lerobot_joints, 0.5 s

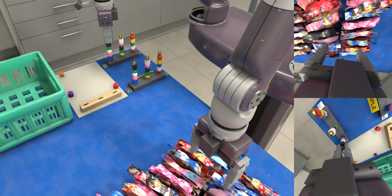R joints 44 15 40 95 0 31 159, 320 -438 120, 0 0 -100, 40 92 0, 13. L joints -2 19 27 115 0 19 2, 373 179 107, 0 0 -100, 0 -100 0, 94. Torso joints 766. Base. Camera 650 329 566, -41 -61 -68, -83 56 0
{"right_j1.pos": 43.9, "right_j2.pos": 14.8, "right_j3.pos": 39.5, "right_j4.pos": 94.6, "right_j5.pos": 0.3, "right_j6.pos": 31.3, "right_j7.pos": 159.1, "right_grip.pos": 14, "left_j1.pos": -1.7, "left_j2.pos": 19.1, "left_j3.pos": 26.8, "left_j4.pos": 114.9, "left_j5.pos": 0.0, "left_j6.pos": 19.3, "left_j7.pos": 1.7, "left_grip.pos": 100, "t1.pos": 766.2, "forward.pos": 0.0, "left.pos": 0.0, "turn_left.pos": 0.0}

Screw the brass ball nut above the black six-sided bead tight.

{"right_j1.pos": 44.0, "right_j2.pos": 14.5, "right_j3.pos": 39.7, "right_j4.pos": 94.9, "right_j5.pos": 0.4, "right_j6.pos": 30.7, "right_j7.pos": 147.5, "right_grip.pos": 30, "left_j1.pos": -1.7, "left_j2.pos": 19.1, "left_j3.pos": 26.8, "left_j4.pos": 114.9, "left_j5.pos": 0.0, "left_j6.pos": 19.3, "left_j7.pos": 1.7, "left_grip.pos": 100, "t1.pos": 766.2, "forward.pos": 0.0, "left.pos": 0.0, "turn_left.pos": 0.0}
